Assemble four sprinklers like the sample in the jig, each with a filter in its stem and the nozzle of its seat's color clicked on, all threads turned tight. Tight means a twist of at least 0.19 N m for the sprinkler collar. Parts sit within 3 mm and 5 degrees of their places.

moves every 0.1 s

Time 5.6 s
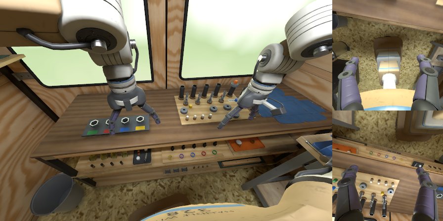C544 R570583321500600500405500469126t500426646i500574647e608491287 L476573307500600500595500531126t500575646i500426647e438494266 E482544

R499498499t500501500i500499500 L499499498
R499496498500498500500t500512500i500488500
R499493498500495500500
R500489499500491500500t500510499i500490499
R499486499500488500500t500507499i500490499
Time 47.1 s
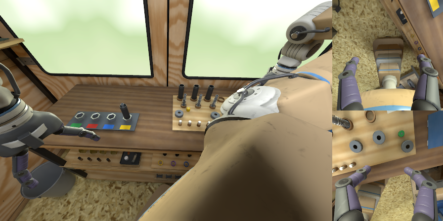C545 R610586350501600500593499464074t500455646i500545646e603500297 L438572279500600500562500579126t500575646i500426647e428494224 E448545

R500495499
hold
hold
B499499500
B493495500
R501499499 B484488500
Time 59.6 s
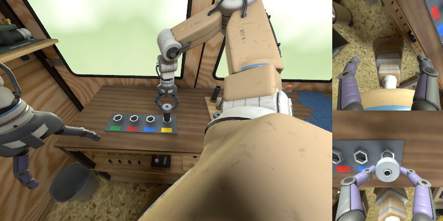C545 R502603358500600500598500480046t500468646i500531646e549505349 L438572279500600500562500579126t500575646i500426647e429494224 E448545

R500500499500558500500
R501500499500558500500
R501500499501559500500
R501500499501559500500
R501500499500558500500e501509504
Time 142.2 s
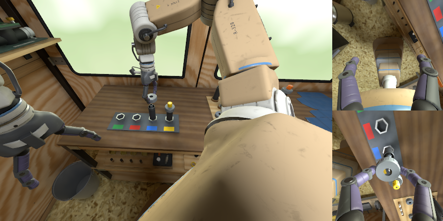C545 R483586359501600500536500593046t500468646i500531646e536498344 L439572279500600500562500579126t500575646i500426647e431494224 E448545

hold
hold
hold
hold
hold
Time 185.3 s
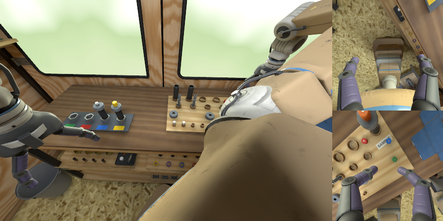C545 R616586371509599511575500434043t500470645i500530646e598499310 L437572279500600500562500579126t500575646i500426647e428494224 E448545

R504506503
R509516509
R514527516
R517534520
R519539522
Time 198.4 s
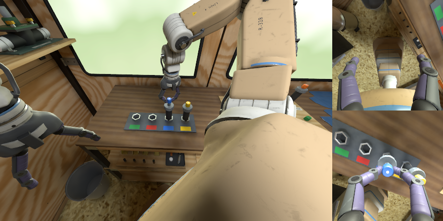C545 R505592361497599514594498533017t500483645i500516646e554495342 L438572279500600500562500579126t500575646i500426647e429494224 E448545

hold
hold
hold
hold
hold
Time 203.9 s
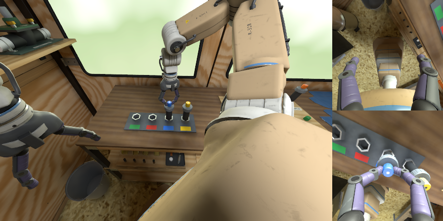C545 R505598362499600501594501533016t500484645i500517645e551499346 L438572279500600500562500579126t500575646i500426647e429494225 E448545

R502504499
R502497498
R502490498
R501484498
R500481498
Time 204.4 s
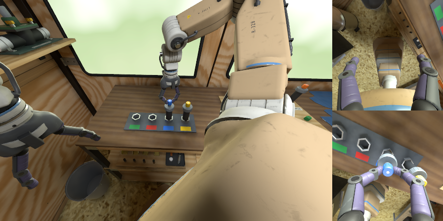C545 R505594361499600500594501533017t500484645i500517645e552497344 L438572279500600500562500579126t500575646i500426647e429494224 E448545

R500486497
hold
hold
hold
R500504499
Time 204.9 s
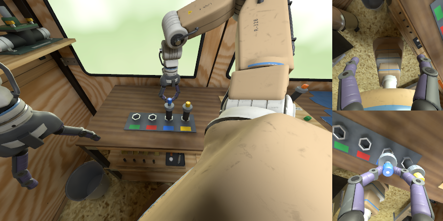C545 R505592361500600500594500533017t500483645i500517645e553496343 L438572279500600500562500579126t500575646i500426647e429494224 E448545

R499509499
R499511499
R499510499
R500506498
hold
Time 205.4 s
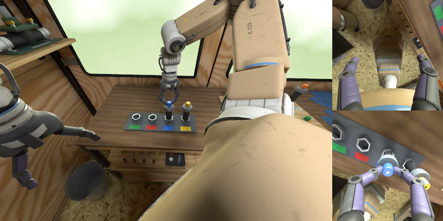C545 R505597361500600500594500533017t500483645i500517645e551498345 L438572279500600500562500579126t500575646i500426647e429494224 E448545

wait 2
Rt500513495i500481492
R500498499t500499500i500499500
R500497499t500498500i500502500
R500495499t500496500i500504500
R501488499t500490500i500510500
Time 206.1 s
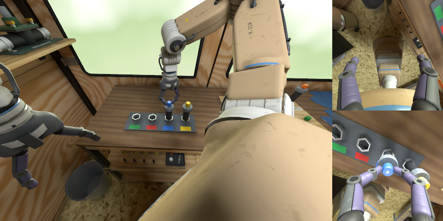C545 R505596361500600500594500533023t500480645i500520646e551498345 L438572279500600500562500579126t500575646i500426647e429494224 E448545

R503479499t500482500i500518500
R515474503501502500500t500486501i500514501
R530474509503505500500
R543483514504508501500e541506493
R550493516505509501500
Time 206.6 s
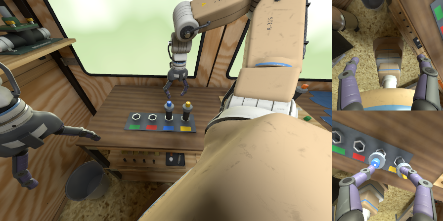C545 R516586366498600504596501527055t500464646i500535647e564496340 L438572279500600500562500579126t500575646i500426647e429494224 E448545

R551499516505510500500
R552499516506510500500e535506485
R552499516506510500500e531502481
R553499517506510499500
R554499517506510499500
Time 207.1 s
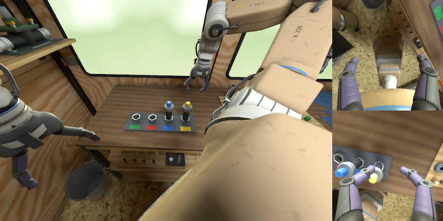C545 R542587375498599513599501510055t500464646i500535647e584501332 L438572279500600500562500579126t500575646i500426647e428494224 E448545

R553499517506509499500
R552499517506509499500
R553498517507510498500
R552498516507510498500
R552498517506510499500
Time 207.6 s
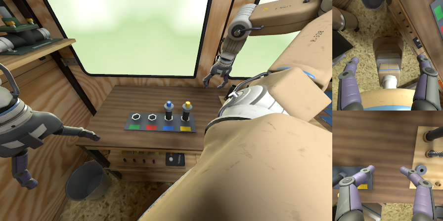C545 R569587385501597523600500493055t500464646i500535647e594503323 L438572279500600500562500579126t500575646i500426647e428494224 E448545

R553499517506510499500
R552499517506510498500
R552498517506510498500
R551498517506510498500
R552499517506510498500
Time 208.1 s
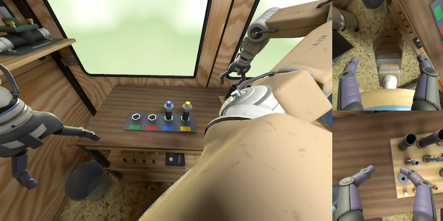C545 R596587394507595531597500476055t500464646i500535647e597505320 L437572279500600500562500579126t500575646i500426647e428494224 E448545

R551499517506509497500
R551498517506509497500
R551498518506510497500
R551498518506510497500
R550500518506510497500
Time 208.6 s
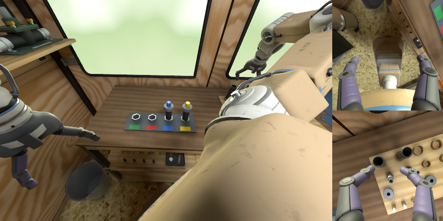C545 R623587404517591537591500459055t500464646i500535647e597510325 L437572279500600500562500579126t500575646i500426647e428494224 E448545

R547507516505509497500
R540514514505508497500
R525519508
R511519503502502498500
R502511500501501499500
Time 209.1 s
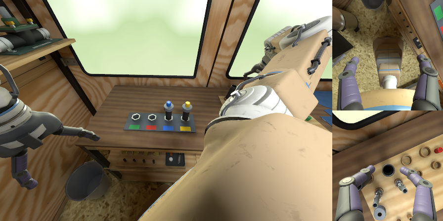C545 R640595410523589540587500450055t500464646i500535647e595522333 L437572279500600500562500579126t500575646i500426647e427494224 E448545

hold
hold
hold
hold
R499499498
hold
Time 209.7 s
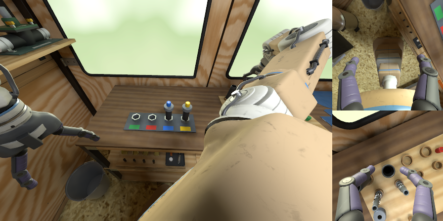C545 R640596410524588540586500450055t500464646i500535647e595522333 L437572279500600500562500579126t500575646i500426647e428494224 E448545

hold
hold
R500504496t500505500i500495500
R500511495
R500516495t500503499i500495499
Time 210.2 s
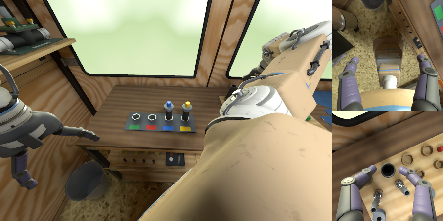C545 R640600410524588540586500450048t500468646i500532647e596523332 L437572279500600500562500579126t500575646i500426647e428494224 E448545

R500516496501500500500t500511497i500483496
R500515497t500501500i500499500
R499512498
R499506498i500507502
hold
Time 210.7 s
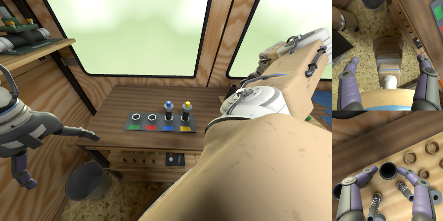C545 R640606409524588541586500449044t500469646i500530647e597527332 L437572279500600500562500579126t500575646i500426647e428494224 E448545

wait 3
Rt500505500i500494500
hold
Rt500505500i500494500
Rt500505500i500494500
Rt500505500i500494500
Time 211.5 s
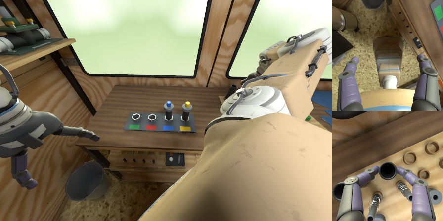C545 R640606409524588541586500449033t500475646i500525647e597527332 L437572279500600500562500579126t500575646i500426647e428494224 E448545

Rt500503499i500495498
Rt500508497i500486495
Rt500514495i500478491
R500492498t500515494i500477491
R500481498t500516495e499498501
